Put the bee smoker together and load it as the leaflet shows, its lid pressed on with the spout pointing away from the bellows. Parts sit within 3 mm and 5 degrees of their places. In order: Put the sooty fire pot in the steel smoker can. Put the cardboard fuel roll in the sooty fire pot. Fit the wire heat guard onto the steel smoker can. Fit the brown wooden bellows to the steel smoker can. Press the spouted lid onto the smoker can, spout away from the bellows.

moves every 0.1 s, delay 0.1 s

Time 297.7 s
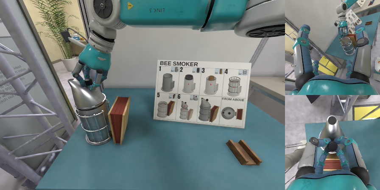C533 R457537327450587504567535565010t500487620i512500621m500511620r490500620e551490300 L388491282576514563565475428126t500573623i573500623m500427623r427500623e375528199 E494532

R501506500t501522483i468498472m503471476r528497476
R502506500t501522484i468498473m503471476r529497476
R503507500t501522484i468498473m503471476r529497476
Rt501522484i468498473m503471476r529497476
Rt501522484i468498473m503471476r529497475
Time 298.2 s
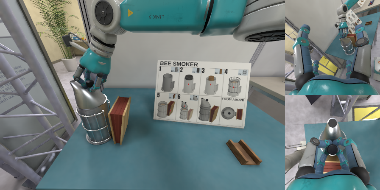C532 R456539327449586504566536566006t500490619i510500619m500509620r491500620e551491299 L388491282576514564565475428126t500573623i573500623m500427623r427500623e376528199 E494532

Rt501522484i468498473m503471476r529497475
Rt501522484i468498473m503471476r529497475
Rt501522484i468498473m503471475r529497475
R503504500t501522484i468498473m503471475r529497475
R503501500t501522484i468498473m503471475r529497475
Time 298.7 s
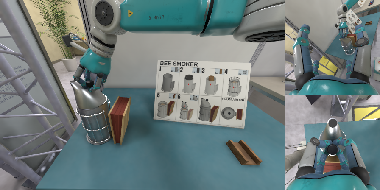C533 R456539327449586504566536566006t500490618i510500619m500510620r491500620e551491299 L388491282576514564565475428126t500573623i573500623m500427623r427500623e376528199 E494532

R503499499t501522484i468498474m503470475r530497475
R503497499t501522484i468498474m503470475r530497474
Rt501522484i468498474m503470475r530497474
R501497500t501522484i468498474m503470474r530497474
Rt501522484i468498474m503470474r530497473
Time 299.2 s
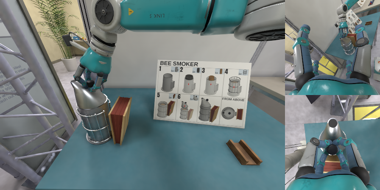C533 R457538327450586504567536565006t500490618i510500619m500510620r491500620e552490299 L388491282576514563565475428126t500573623i573500623m500427623r427500623e376528199 E494532

Rt501521484i468498474m503470474r530497473
Rt501521484i469498474m503470473r530497473
Rt501521484i469498474m503470473r530497473
R500498499t501521485i469498475m503470474r530497473
Rt501521485i469498475m503470473r531497473
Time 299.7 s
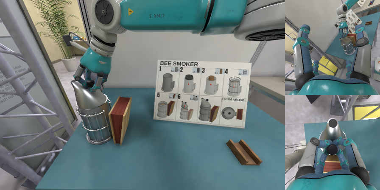C533 R457538327450586504567536565006t500490618i510500619m500510620r491500620e551490299 L388491282576514563565475428126t500573623i573500623m500427623r427500623e376528199 E494532

R499499498t501521485i469498475m503470473r531497473
Rt501521485i469498475m503470473r531498473
R500500498t501516490i475498483m502475481r525498481
Rt500506497i490499496m501490495r510499495
Rt500499500i500500501m500501500r499500500
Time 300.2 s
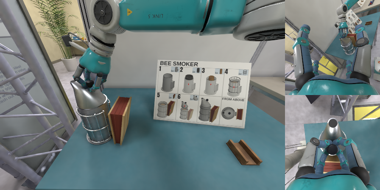C533 R456539327450586504567536565006t500490618i510500619m500510620r491500620e551490299 L388491282576514563565475428126t500573623i573500623m500427623r427500623e376528199 E494532

Rt500498500i501500500m500502500r498500500
Rt500497500i502500500m500502499r497500499
Rt500496500i503500500m500503499r497500499
Rt500483503i517500503m500517501r482500501
Rt500477504i522500504m500522502r478500502
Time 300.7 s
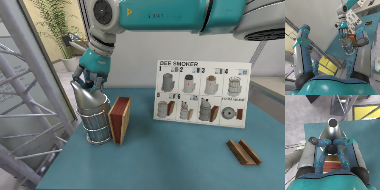C533 R456539327450587504567535565015t500486619i513500619m500514621r486500621e551490299 L388491282576514563565475428126t500573623i573500623m500427623r427500623e376528199 E494532

Rt500475504i526500504m500518502r483500502
Rt500492502i525500504m500508501r492500501
R499499500t500501500i521500503
R501492500t500506500i505500501
R504484499i494500500
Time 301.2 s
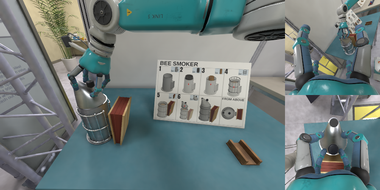C533 R456538326450587504567535565053t500466623i541500623m500532623r468500623e551490299 L388491282576514563565475428126t500573623i573500623m500427623r427500623e376528199 E494532

R506477499i490500500
R507471499501500499500
R511465498503501497500
R515461498506502495500
R516462498506502495500
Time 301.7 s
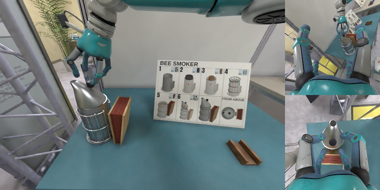C533 R461524326453588508569531566050t500468623i532500623m500532623r468500623e556479303 L388491282576514563565475428126t500573623i573500623m500427623r427500623e376528199 E494532

R514466498505502495500
R510475498504501496500
R505485498503500497500
R503493499
hold
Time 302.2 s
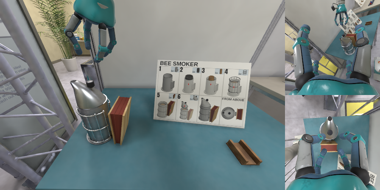C533 R467510325460590516572520567050t500469623i532500623m500532623r468500623e559471304 L388491282576514563565475428126t500573623i573500623m500427623r427500623e376528199 E494532

hold
hold
R497503499500501498500t500505500i495500500m500496500r505500500
R495509499500501496500
R491518498500501493500i495500500m500496500
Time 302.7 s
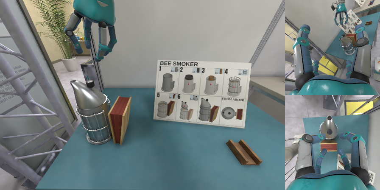C533 R466512325462591516573519566046t500471623i530500623m500531623r470500623e556471303 L388491282576514564565475428126t500573623i573500623m500427623r427500623e375528199 E494532

R488525498500502490500t500502499i496500499m500496499r504500499
R487525498500502489500t500510497i485500495m500485495r514500495
R489521498501501490500t500502499i496500499m500497499r503500499
R492514498501501493500t500508498i489500496m500490497r511500497
R496508499500501496500t500495502i507500503m500506503r494500503
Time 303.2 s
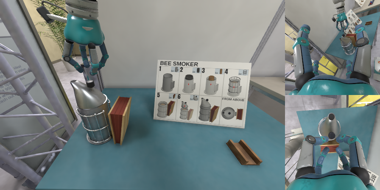C533 R461525325479596517577505564029t500478621i520500621m500521620r480500621e541473299 L388491282576514564565475428126t500573623i573500623m500427623r427500623e376528199 E494532

R499504499
Ri508500503
R500499499
hold
R500499500
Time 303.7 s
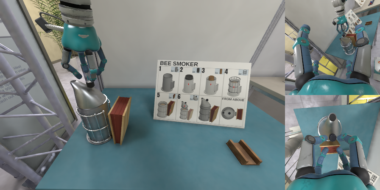C533 R460526325481597517577504563038t500474623i526500623m500526623r475500623e540473298 L388491282576514563565475428126t500573623i573500623m500427623r427500623e376528199 E494532

R499504500
R497510500500500501500
R496515501
R496517502t500504500i495500500m500496500r504500500
R497514502t500505500m500495500r505500500
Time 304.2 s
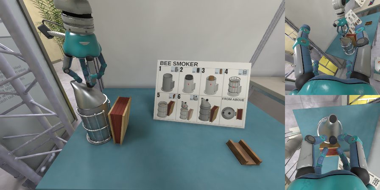C533 R458532326481597517577505564039t500474623i526500623m500526623r474500623e538477297 L388491282576514563565475428126t500573623i573500623m500427623r427500623e376528199 E494532

R498510501t500505500i495500500m500495500r505500500
Rt500505500i494500500m500495500r506500500
R500500500t500505500i494500500m500495500r505500500
Rt500505500i494500500m500495500r506500500
Rt500505500i494500500m500495500r506500500
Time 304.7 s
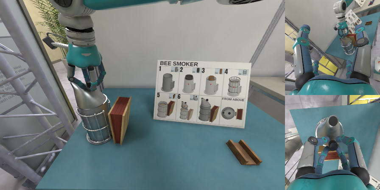C533 R458536326481597517577505563024t500482623i518500624m500519623r481500624e537478297 L388491282576514563565475428126t500573623i573500623m500427623r427500623e376528199 E494532

Rt500505500i499500500m500499500r501500500
Rt500502499i495500498m500495498r505500498
Rt500507496i487500493m500488494r513500493
R500498499t500511493i480500489m500480489r520500489
R500497499t500513493i479500488m500479489r522500488
R500496499m500480489
hold
R500495499
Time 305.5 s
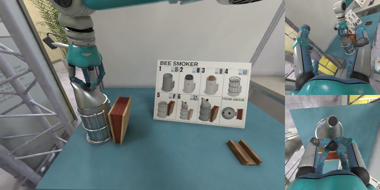C533 R458536326481597517577505563018t500485623i516500623m500517623r483500623e537478297 L388491282576514563565475428126t500573623i573500623m500427623r427500623e376528199 E494532

hold
hold
hold
hold
hold
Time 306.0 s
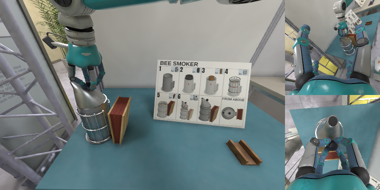C533 R458536326481597517577505563018t500485623i515500623m500517623r483500623e537478297 L388491282576514563565475428126t500573623i573500623m500427623r427500623e376528199 E494532

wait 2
R501497499
R500497499
R500498498
hold
R500499499
R500499499
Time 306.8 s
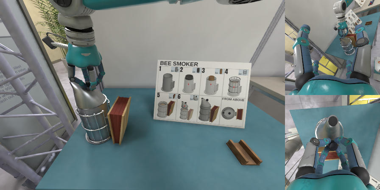C533 R457536326480597517577505563018t500485623i516500623m500517623r484500623e537478297 L388491282576514563565475428126t500573623i573500623m500427623r427500623e376528199 E494532

Rt500509495i485500492m500485493r516500492
Rt500503499i495500498m500495498r506500498
Rt500499500i501500500m500501500r499500500
Rt500498500i502500500m500502500r498500500
Rt500497500i503500500m500503500r497500500
Rt500496500i503500500m500504500r496500500
Rt500488500i511500499m500510500r489500500
Ri512500499
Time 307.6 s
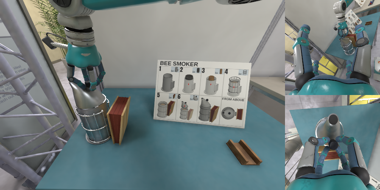C533 R457536326481597517577505563030t500479623i521500624m500522623r478500624e537478297 L388491282576514563565475428126t500573623i573500623m500427623r427500623e376528199 E494532

R500499499t500492500i508500499r493500499
Rt500498500i503500500
R500498499
R502492498
R503485497t500496500i504500500m500504500r495500500
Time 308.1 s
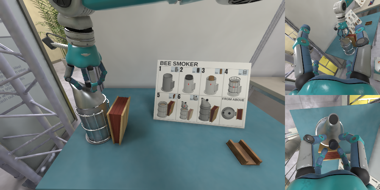C533 R458535326481597517577505563044t500471623i529500623m500529623r472500623e537478297 L388491282576514563565475428126t500573623i573500623m500427623r427500623e376528199 E494532

R505477495501500501500t500487500i512500500m500513500r487500500
R508470492502500502500t500485500i515500500m500515500r485500500e516488508
R513462487504500504500e525487510
R516457484505500506500r493500500e531483511 Le500500500
R516460485505500506500
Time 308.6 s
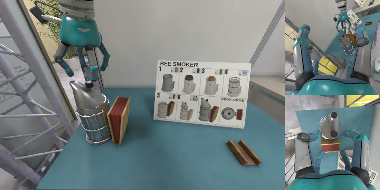C533 R463518321475594522577506564073t500457623i543500623m500543623r457500623e549471301 L388492282576514563565475428126t500573623i573500623m500427623r427500623e376529199 E494532

R513469487503500504500
R508476492502500503500
R506486495
R503493497501500500500
hold
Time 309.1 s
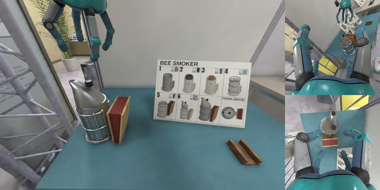C533 R467506317470592526577506564074t500456623i544500623m500544623r456500623e555465303 L388491282576514563565475428126t500573623i573500623m500427623r427500623e375528199 E494532

hold
hold
hold
hold
hold
